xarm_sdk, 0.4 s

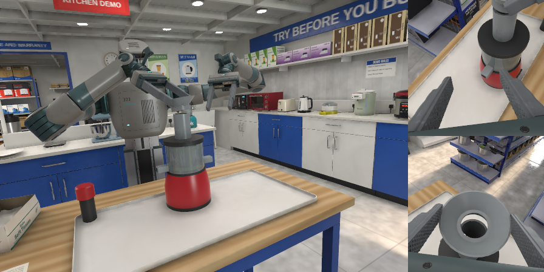R 613 118 370, 61 59 -53, 69 -72 0, 109. L 536 289 329, 56 -43 -71, -62 -78 -1, 78. Camera 1389 -41 390, -94 29 -19, 30 95 -7
right.set_servo_cartesian([612.6, 117.7, 370.1, 179.8, -58.0, 44.1])
right.set_gripper_position(724)
left.set_servo_cartesian([536.2, 288.7, 328.6, -178.8, -44.4, -39.3])
left.set_gripper_position(517)

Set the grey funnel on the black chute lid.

right.set_servo_cartesian([612.7, 117.5, 370.1, 179.8, -58.0, 44.1])
right.set_gripper_position(659)
left.set_servo_cartesian([535.4, 290.3, 327.7, -180.3, -45.0, -37.2])
